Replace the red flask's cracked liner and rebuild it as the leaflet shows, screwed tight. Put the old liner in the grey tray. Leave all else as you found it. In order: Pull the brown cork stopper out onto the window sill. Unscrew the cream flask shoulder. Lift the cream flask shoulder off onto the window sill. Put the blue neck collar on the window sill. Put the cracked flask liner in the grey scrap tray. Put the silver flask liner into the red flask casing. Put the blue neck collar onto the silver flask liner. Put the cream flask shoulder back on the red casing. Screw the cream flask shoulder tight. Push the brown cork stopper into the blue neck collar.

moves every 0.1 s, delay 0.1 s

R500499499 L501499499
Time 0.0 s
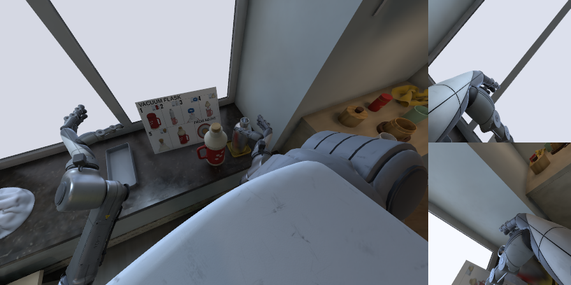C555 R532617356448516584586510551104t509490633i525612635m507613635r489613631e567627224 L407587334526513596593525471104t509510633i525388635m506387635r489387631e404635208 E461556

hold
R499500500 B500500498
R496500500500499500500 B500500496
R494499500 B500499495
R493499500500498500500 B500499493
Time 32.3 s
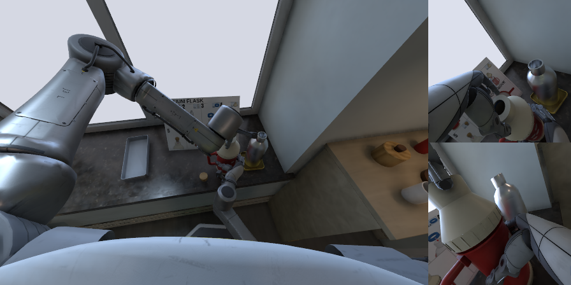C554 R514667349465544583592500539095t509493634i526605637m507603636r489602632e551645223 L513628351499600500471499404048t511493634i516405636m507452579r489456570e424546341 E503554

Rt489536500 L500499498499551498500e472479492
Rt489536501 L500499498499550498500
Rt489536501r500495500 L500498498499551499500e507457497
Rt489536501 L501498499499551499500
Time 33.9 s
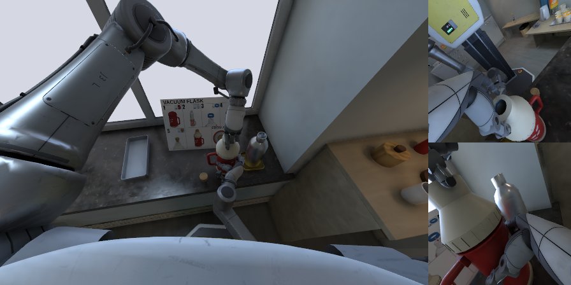C554 R513667349465544583592500539094t509493633i526605637m507603637r489602633e551645223 L512628349501600500528500596047t511493634i516406636m507453580r489457571e460533339 E503554

Rt489537501m500484499 L500499500500512501500
Rt489537501
Rt489537501r500495500 L501500498
Rt489537500m499484499
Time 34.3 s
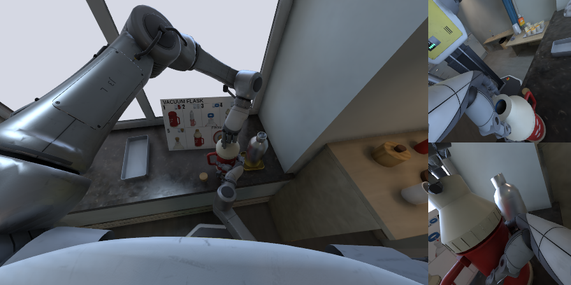C554 R513667349465544583592501539094t509493634i526605637m507603637r490602632e551645223 L512627349500600500543500590047t511493634i516406636m507453580r489457571e462534339 E503554

Rt489537501
Rt489537501 Lt500501500
Rt489537501 Lt501497500i500503500
Rt489537501
Rt489537501 Li500503500
Rt489537501 Lt501497500i500504500
Rt489537501 Li500504500
Rt489537501 Lt501497500i500504500
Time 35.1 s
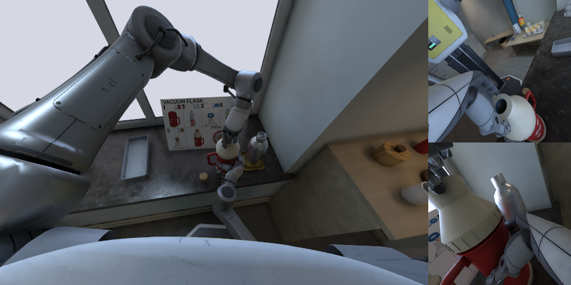C554 R513667349465544583592501539094t509493633i526605637m507603636r490601632e551645223 L512628349500600500543500590042t512490634i516410636m507453580r489457571e462534339 E503554

Rt489537501r500494501 Lt500502500i500504500
Rt489537501 Li500505500
Rt489537501 Li500505500
Rt489537501r500495500 Lt500502500i500505500
Rt489537501 Lt500499500i500503499
Rt489537501 Lt500490499i501511498m500500499r500500499
Rt489537501 Lt501479498i502520496m500500496r500500497
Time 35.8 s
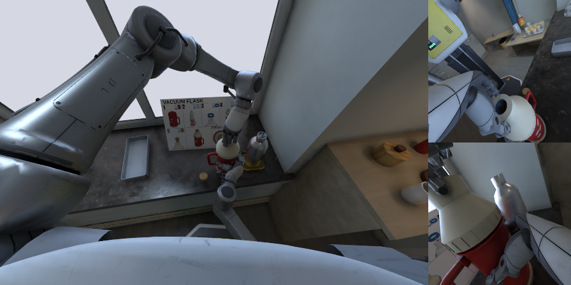C554 R513667349465544583592501539094t509493634i526605637m507603636r489601632e551645223 L512628349500600500543500590038t512489634i516418635m507453580r489457571e462534339 E503554

Rt489537500 Lt502471496i504528493
Rt489537501 Lt501473496i503528493m500500497r500500497
Rt489537501 Lt502471495i503530492m500500497r500500497
Rt489537500i499489502r501494501 L499499499500495500500t502471495m500500497r500500497
Rt489537500 L500499499500489500500t502471495m500500497r500500497
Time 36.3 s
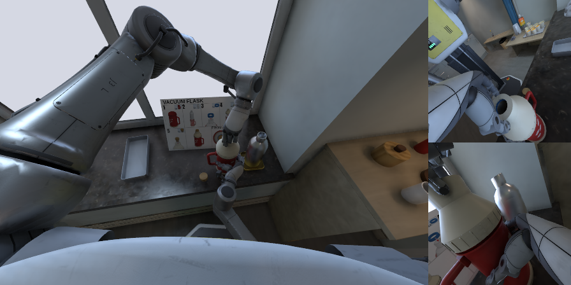C554 R513667349465544583592501539094t509493634i526605637m507603636r489601632e551645223 L512628349500600500543500590035t512487634i516419635m507453575r489457567e462534339 E503554

Rt489537500 L500499499500480500500t502471495m500500497r500499497
Rt489537500r500495501 L500498499500471500500t502471495m500500497r500499497
Rt489537501 L500498499500461500500t501471495m500500497r500499497
Rt489537501r500496500 L500499499500454500500t501471495i504529492m500499497r500499498
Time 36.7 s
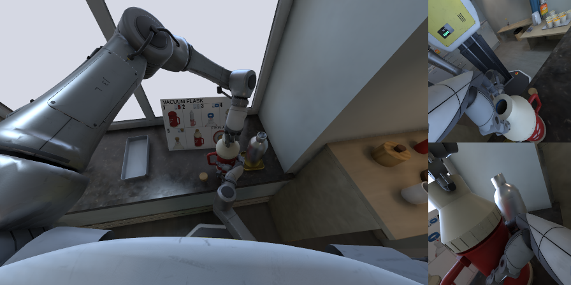C554 R513667349465544583592500539095t509493633i525605637m507603637r490602633e551645223 L512628349499600500508500600035t512487634i516419635m507453571r489456563e452535341 E503554

Rt488537501 L500498499500450499500t501471495
Rt488537501 L501498499500449499500t501471495r500498499
Rt488537501r501495501 L501498499500450499500t501471495m500499499e457490498
Rt488537500 L501498499500450499500t501471495
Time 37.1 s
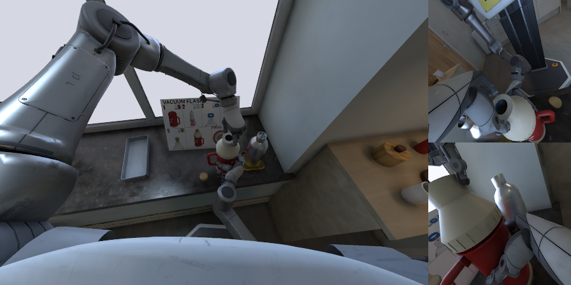C554 R514667348465544583592500539095t509493633i525605637m507603636r489602632e551645223 L513628349499600500445499584036t512488634i516420635m507452568r489454561e437533342 E503554

Rt488537500 L500498499500449498500t501471495
Rt488537500r500496500 L500498500500449498500t501471495
Rt488537500r500497500 L500499500501450499500t501471495
Rt488537500 L501499499501450499500t501470495
